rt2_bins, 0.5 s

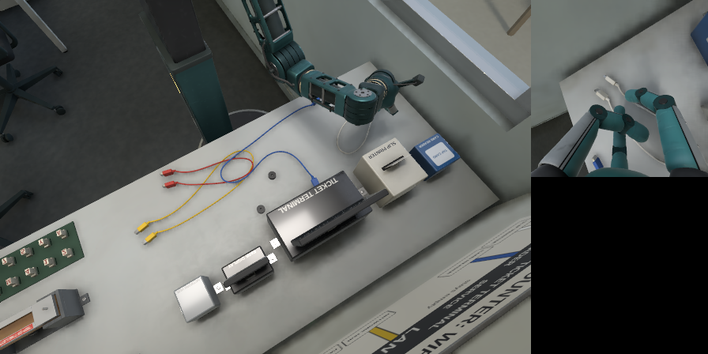R 323 -383 82, 52 7 -85, -71 -51 -48, 28, tips 0 29 107, 16 9 152, -16 9 153. Base. Camera -203 -677 798, 15 34 -93, 87 -50 -5

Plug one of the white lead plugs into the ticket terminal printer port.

0 143 130 113 159 153 138 208 128 128 128 128 128 128 128 128 128 128 128 128
